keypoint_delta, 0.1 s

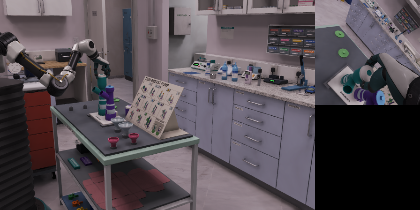R -351 337 1965, 1 100 -1, 69 0 72, 50, tips 14 13 124, 24 77 126, 6 79 125, -10 43 56, -22 42 51. Base. Camera 613, 0 26 97, 100 0 0

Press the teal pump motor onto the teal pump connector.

R499498500512501511491500490t503539489i498480495m499480495r500499500l501500500 B500500500
